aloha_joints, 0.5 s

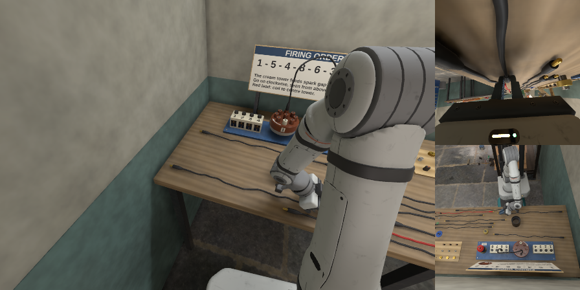R joints -8 21 138 -63 58 -19, 391 -124 16, -6 -77 -64, 99 -13 6, 13. Torso joints 362. Base. Camera 4 168 599, 72 15 -68, 21 -98 0
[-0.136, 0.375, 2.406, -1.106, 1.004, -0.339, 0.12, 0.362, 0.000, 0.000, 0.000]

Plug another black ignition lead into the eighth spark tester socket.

[-0.101, 0.273, 2.398, -1.021, 0.967, -0.373, 0.00, 0.362, 0.000, 0.000, 0.000]
